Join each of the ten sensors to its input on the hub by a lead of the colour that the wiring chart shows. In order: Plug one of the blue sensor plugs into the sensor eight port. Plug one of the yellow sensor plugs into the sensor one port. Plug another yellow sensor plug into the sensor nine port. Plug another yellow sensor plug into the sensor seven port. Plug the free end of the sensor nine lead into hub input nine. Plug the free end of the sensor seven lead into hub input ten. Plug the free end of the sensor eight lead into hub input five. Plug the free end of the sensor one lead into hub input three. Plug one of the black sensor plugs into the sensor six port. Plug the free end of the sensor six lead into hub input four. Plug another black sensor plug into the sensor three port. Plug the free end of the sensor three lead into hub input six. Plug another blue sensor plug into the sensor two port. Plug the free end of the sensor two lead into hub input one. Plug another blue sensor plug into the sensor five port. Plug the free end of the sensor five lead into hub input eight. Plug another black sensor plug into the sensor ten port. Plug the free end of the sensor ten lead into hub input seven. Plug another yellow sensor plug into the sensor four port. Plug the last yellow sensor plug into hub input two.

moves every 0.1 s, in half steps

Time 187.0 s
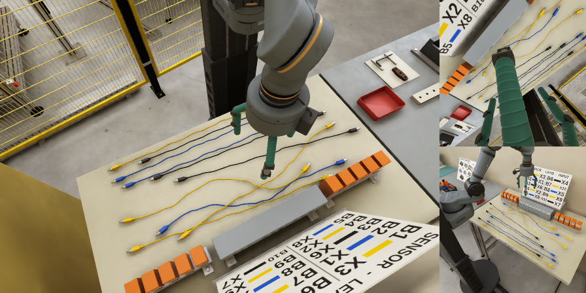C563 R527627311500600501410500456128e523532366

hold
B500497500
B500490500
B500480500
B500469500
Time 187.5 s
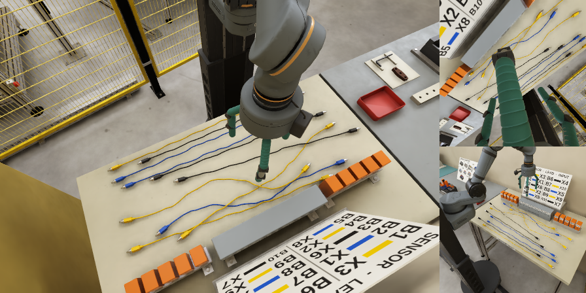C563 R522627309500600500410500456128e519532364

B500460500
B500452500
B500446500
B501440501
B501436501
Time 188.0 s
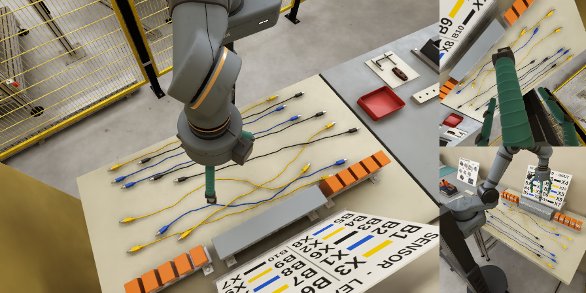C563 R496627296500600500410500456128e495532352

B500434500
B500433500
B500433500
B500435500
B500440500
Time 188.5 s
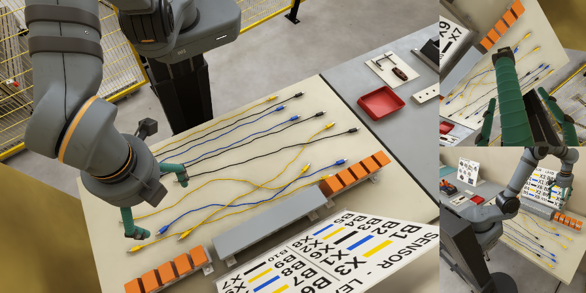C563 R463627280500600501410500456128e462532336

B500445500
B500451500
B500458500
B500467501
B500477501
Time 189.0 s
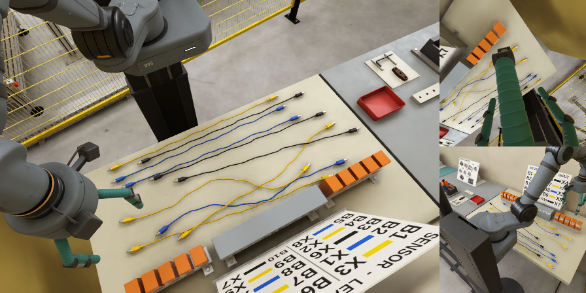C563 R442628270500600501410501456128e439532325

B500487500
hold
hold
hold
hold
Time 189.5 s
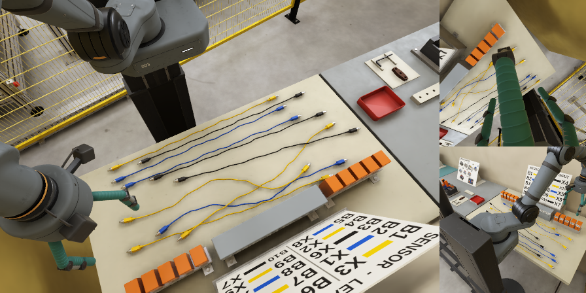C563 R441627269500600500410500456128e437532324

hold
hold
hold
hold
R502508502500500500460
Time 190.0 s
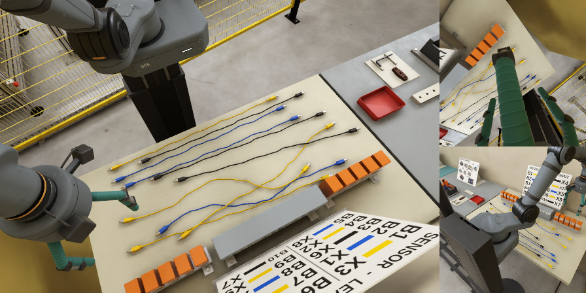C563 R441628269500600500410500456128e437532323

R503520505500502500460
R508530508502510500460
R510536510504520499460
R512540510504530501460
R511542512504536501460
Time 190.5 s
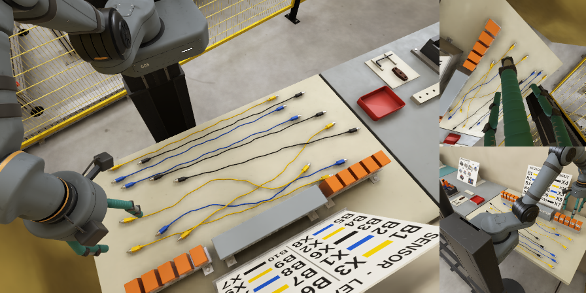C563 R443637272500600504404501472091e438534321

R511540512506536501460
R511540512506536501460
R512540510504536499460
R513540511504536499462
R513540511506536501500
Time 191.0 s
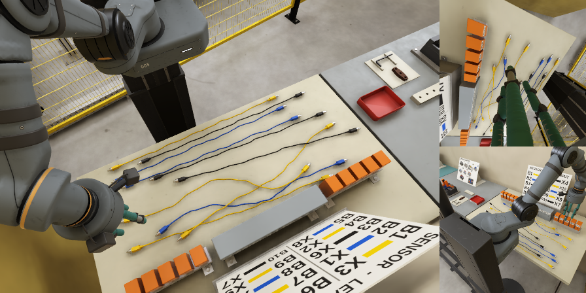C563 R446648275502600509400501507045e441538315

R511540512506536501500
R512540510504536499500
R513540511504536499500
R513540511506536501500
R512540510506536501500
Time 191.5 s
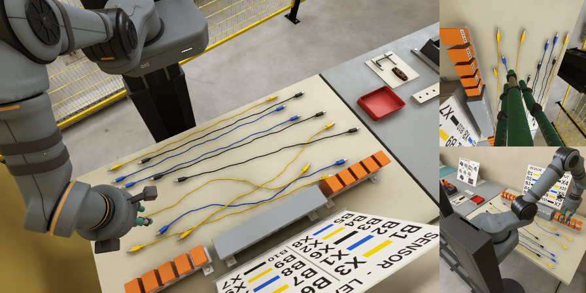C563 R450659278505599513409499541030e442543310

R512540510504536501500
R513540511504536499500
R513538511506536499500
R513538511506536501500
R515538511504536501500
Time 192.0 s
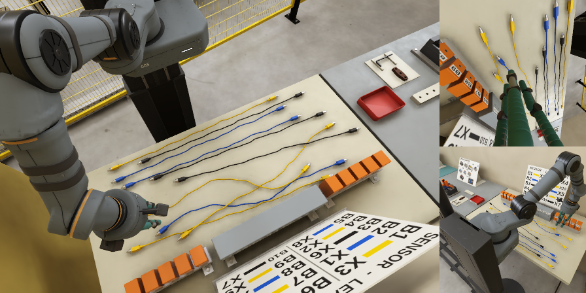C563 R453670281510598516428495569030e443550305

R517538513504536499500
R516538515504536499500
R516536515506536501500
R518534516506536501500
R520534516504536499500
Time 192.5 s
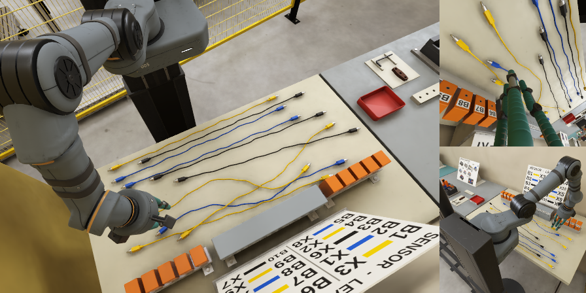C563 R458680285515597517456491589030e445556301

R520530518504536499500
R518526516506536501500
R515522513504530501500
R512516510502522500500
R505508505502512500500
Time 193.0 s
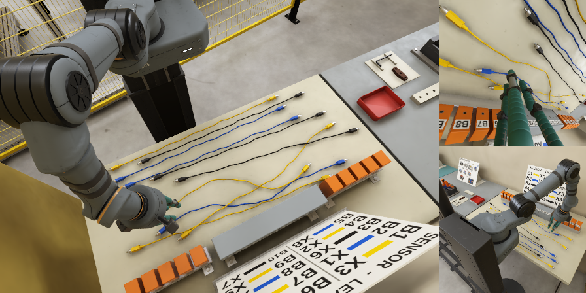C563 R462687289520597516482487598030e446560299

R500502502
hold
hold
R491514486
R481528469
R473538463
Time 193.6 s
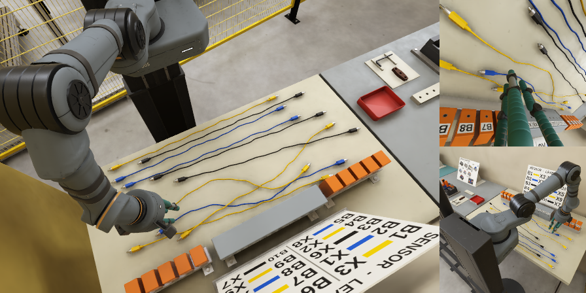C563 R460690286520597517482487598030e445564297

R473542463
R482540473
R490536484498498500500
R496526493
R497516497
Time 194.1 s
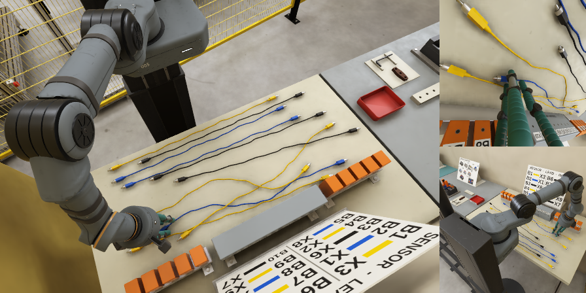C563 R456700280520596517481486597030e441575293

hold
R500502500
hold
R500500500500500500480
hold
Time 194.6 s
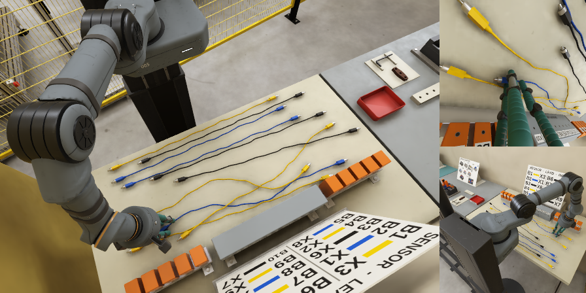C563 R456701280520597517481487597030e441576293

R500500500
hold
hold
hold
hold
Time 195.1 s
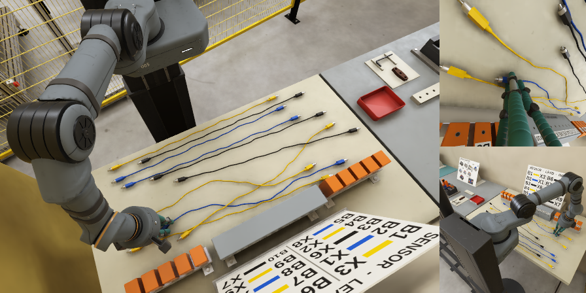C563 R456701280520597517481487597019e441576293

hold
hold
hold
hold
hold
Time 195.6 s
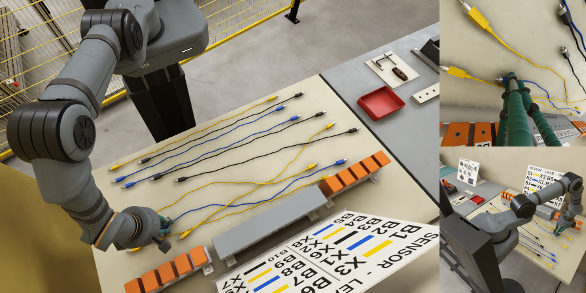C563 R456701280520597517481487597019e441576293

hold
hold
hold
R500492500
R500484500
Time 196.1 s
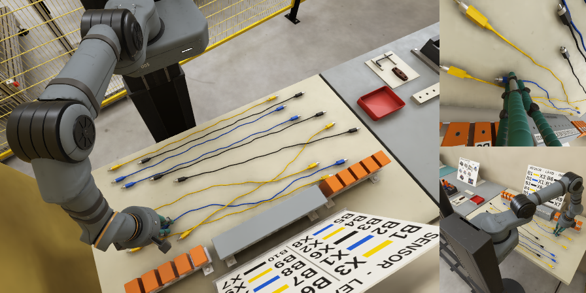C563 R456700280520597517481487597019e441575293

R500474500500490500500
R498466502500478500500
R498462502500470502500
R498460500500464502500
R500460498502462502500
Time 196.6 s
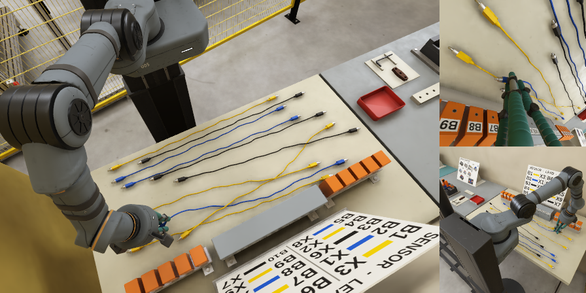C563 R456691280515597520461487591019e443568295

R497460497503464503500
R495460497501464504500
R497460495500462502500
R495460495502462502500
R494462491502464502500
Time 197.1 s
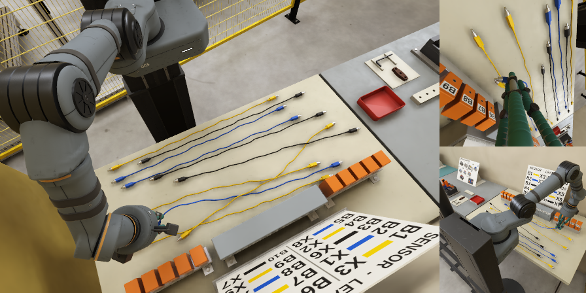C563 R454679278505597524432486572019e447562298

R490472484500464502500
R488486476500464502500
R490508476501464504500
R495526477501464504500
R501536479500462502500
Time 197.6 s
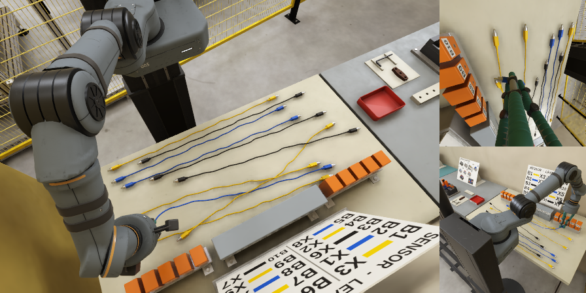C563 R452678273494597526412483545019e450566296

R504538483498462502500
R503534485498464502500
R503528485498464502500
R503522487500470500500
R504516491500478500500
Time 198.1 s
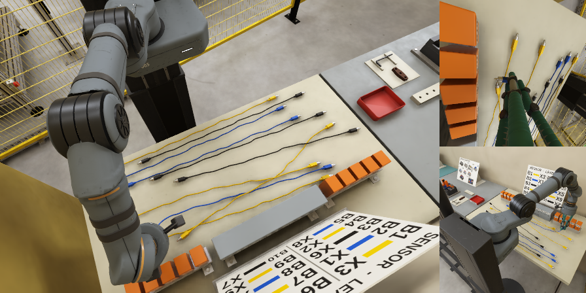C563 R453687269485596522403482513019e456575294

R501508494498486500500
hold
R500500502500500500500
hold
hold
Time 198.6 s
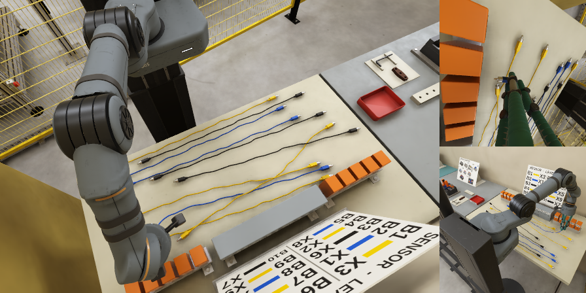C563 R453688268484596521402482507019e457576294

R511498483
R518494469500498500500
R518496469
R511500477
R510500479
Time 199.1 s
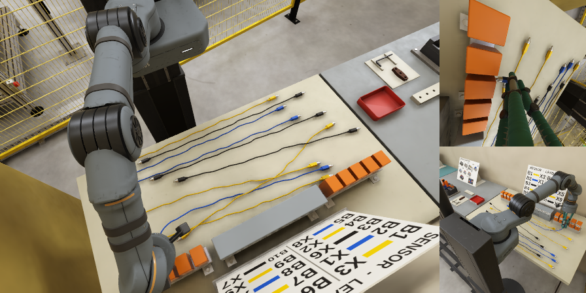C563 R457687262483596521402482507019e459581294

R510500479
R511500477
R515500474
R513500477
hold
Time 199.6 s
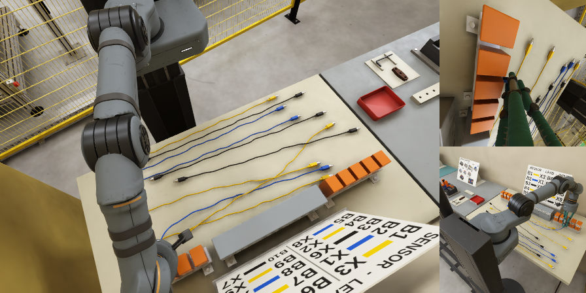C563 R458687260483596523402481507019e460588293

R503500493496498499500
R498500500
R497500503
hold
hold
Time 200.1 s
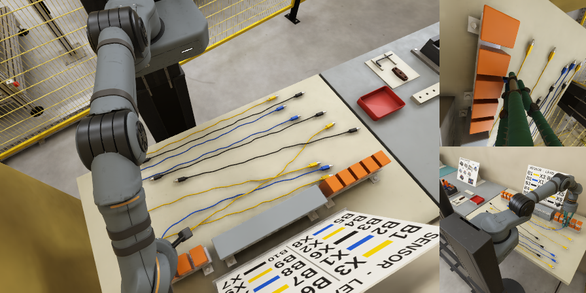C563 R458687260483596521402482506019e460584293

hold
hold
hold
hold
hold
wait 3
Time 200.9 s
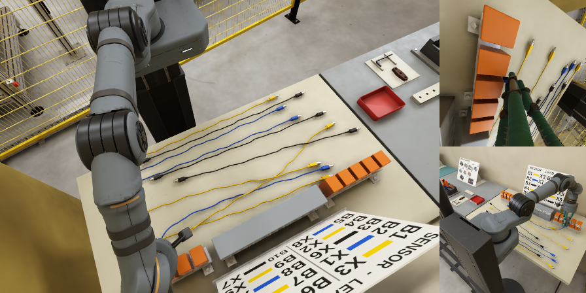C563 R458687260483596521402482506019e459584293

hold
hold
hold
hold
R497500505500500500510
R497500505500500500506
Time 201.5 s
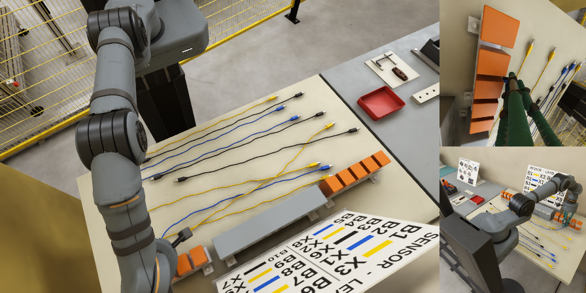C563 R458687260483596520402482506019e459584293

hold
R500498500
R500494500
R498476502
R497456513500498500500
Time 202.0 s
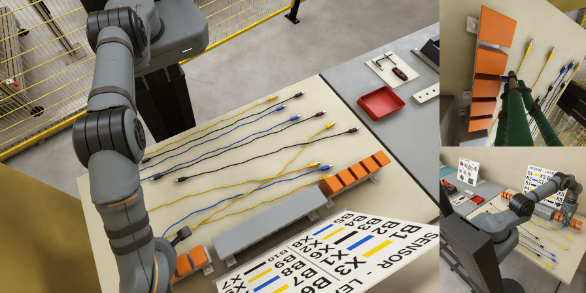C563 R457685260483596521402482506025e459581294

R498444535502488500500
R506446556502478500505
R542464560502470500500
R576482555504466501500
R593494551504464501500
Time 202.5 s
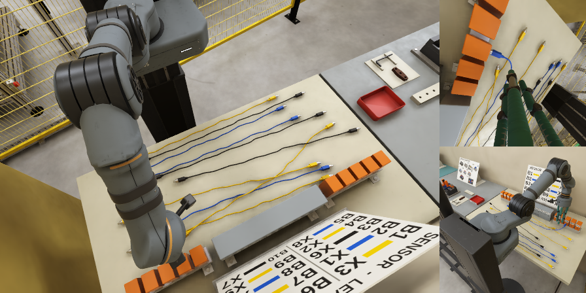C563 R465674273480596517403482485030e466562301

R594500546502464502500
R592500545502464500500
R592498543504464499500
R594500543504464499500
R597502540502464500500e564506539
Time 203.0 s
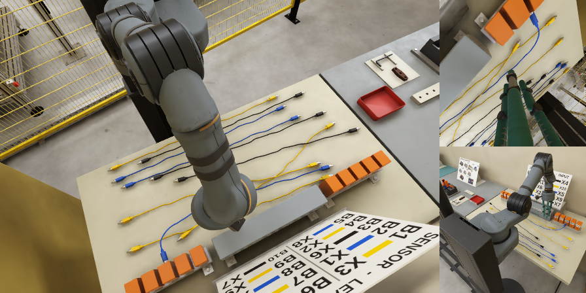C563 R490673285475596511414483452030e486559311

R595502540502464500500
R593500539502464498500
R595500540502464498500
R597502540502464500500
R597502540502464500500
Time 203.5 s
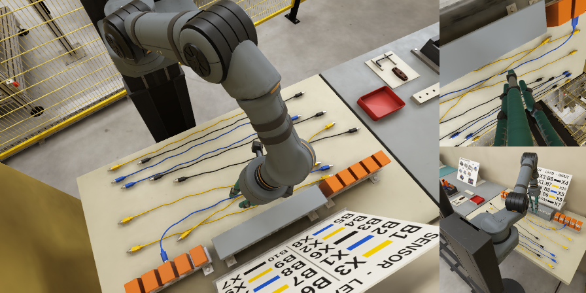C563 R517674296472596503435484426030e504562322

R595502538502464498500
R593502539502464498500
R593500539502464498500
R590502535502464500500
R581502531502466500500
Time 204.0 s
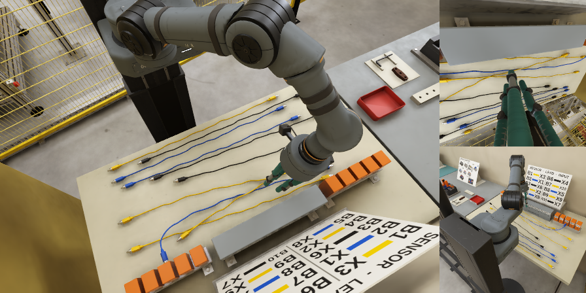C563 R542674307473596496464486408030e521568334

R565502526502470498500
R548500520502478498500
R525500509500488498500
R508500500
hold
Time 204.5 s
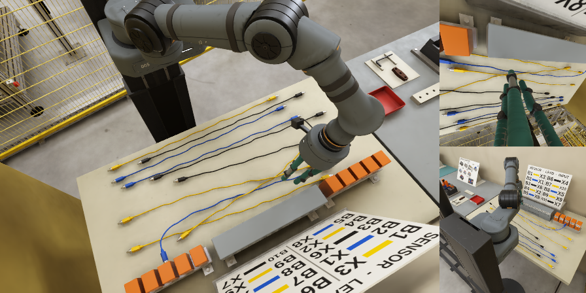C563 R553674311475596492481487403030e527571339

hold
B500502500
B500511500
B500525500
B500540500
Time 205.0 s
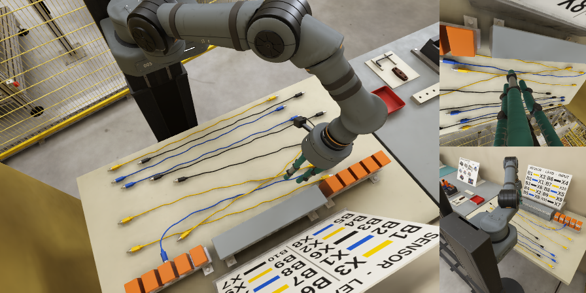C563 R556674313476597492480487403030e531571341

B500549500
B500551500
B500545500
B500533500
B500516500
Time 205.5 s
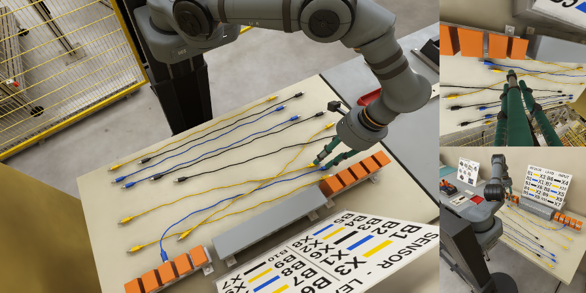C563 R580674324475596492480487403030e553571352

hold
hold
hold
hold
hold
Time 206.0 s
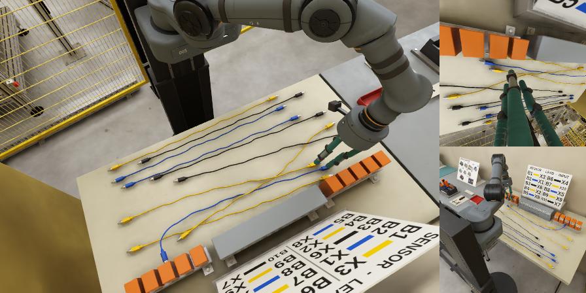C563 R579674324475597492480487403030e553571352

hold
hold
R505522503500500500497
R514546507500502500497
R519560512
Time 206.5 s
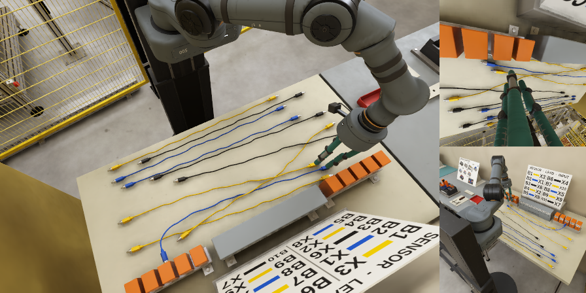C563 R581679325475597492480487403027e555575353

R521562510500502500500
R519564510
R518562508500502498500
R516554507
R511544504
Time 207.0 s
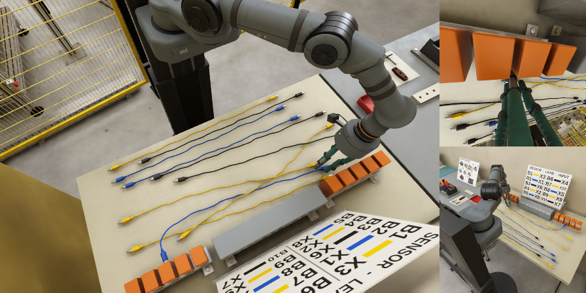C563 R586696328475596493478487403027e560592355

R506528501
R504516499
R500512498
R499512496500500500483
hold
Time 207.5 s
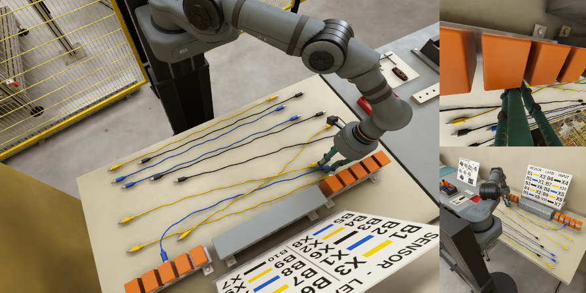C563 R587699328476597493478488403025e561596356

R495510497
hold
hold
hold
R493510497498500502496
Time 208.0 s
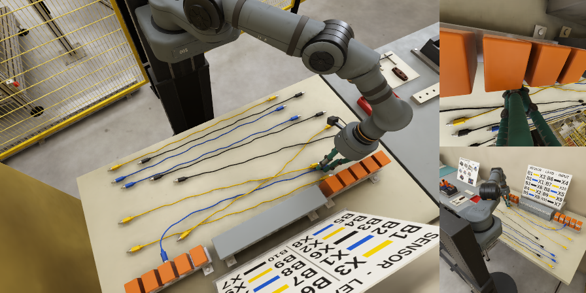C563 R587699328476597493478488403013e561596355

hold
hold
hold
hold
R493510497500500500517
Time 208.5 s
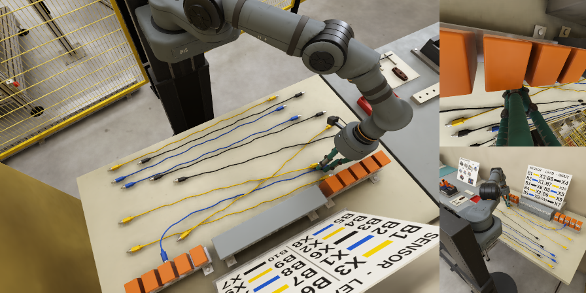C563 R587699328475597493478487403013e561597356

hold
hold
R496510499
R496510499
hold
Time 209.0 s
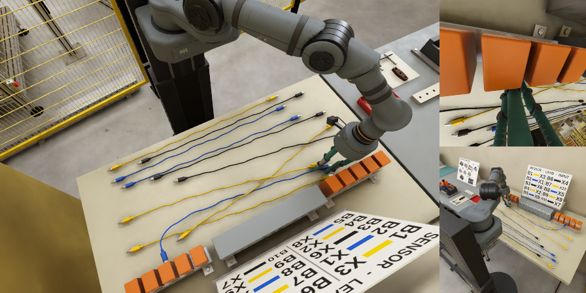C563 R587699328476597493478488403029e561596355

hold
hold
R495486497
R494460499
R497424503
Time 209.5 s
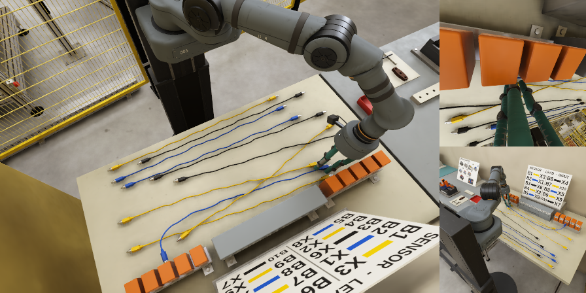C563 R587695328476597493478487403030e560591355

R491402506
R476406501
R458428495
R446482489
R444536486
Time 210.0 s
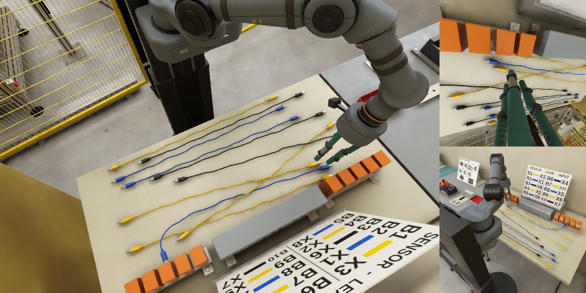C563 R579677327476597492478487403030e553570354

R452556488
R470546492
R485526497
R494508499
hold
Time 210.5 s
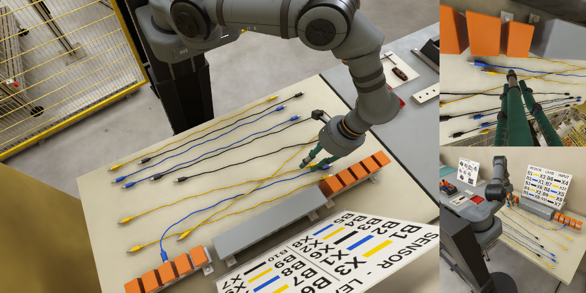C563 R571687326475597493478487403030e552574350

hold
R523512503500500502497
R547526508
R560536513500500500500
R562540511
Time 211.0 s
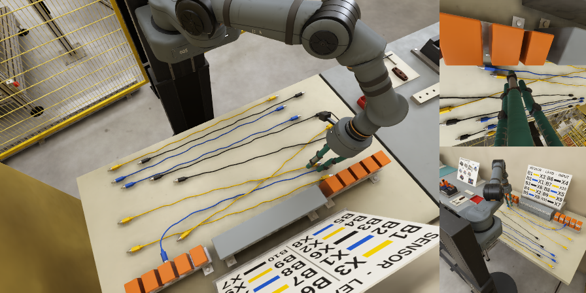C563 R579691327475596493478488403027e557583352

R544540506
R526538505
R513530501
R508520500
R502514498
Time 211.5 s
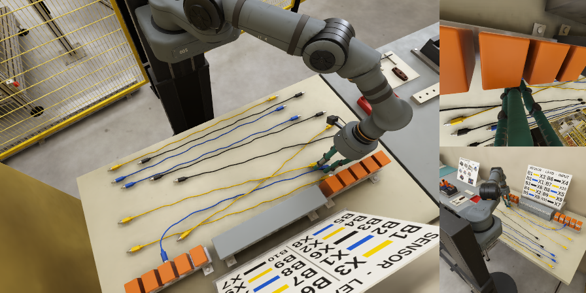C563 R587699329475597493477488403027e561596356

R499512496498500500482
hold
hold
R493508497500500500500
R494510499
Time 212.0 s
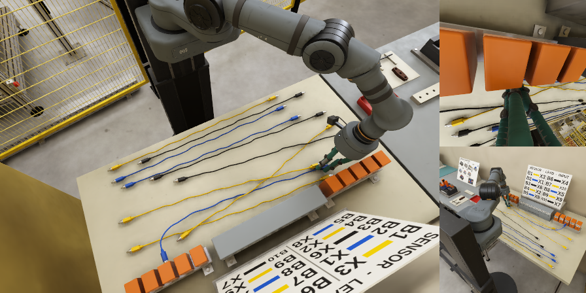C563 R587699328476597493477487403013e561596356

hold
hold
hold
R494512499500500502518
hold
hold
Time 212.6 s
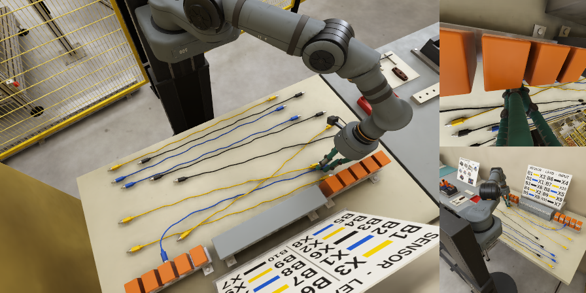C563 R587699328475597493477487403017e561596356

hold
hold
hold
R495508497
hold
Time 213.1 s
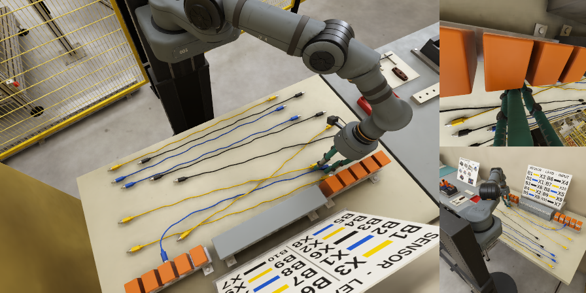C563 R587699329475597493477487403029e561597356

hold
R495484497
R494458499
R497424503
R491404506
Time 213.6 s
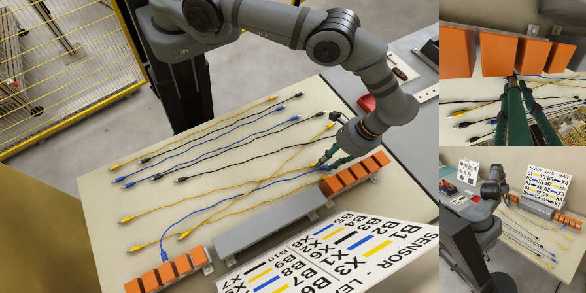C563 R586691329475597493477487403030e560587355

R476406501
R457428493
R446484488
R444536486
R454556488
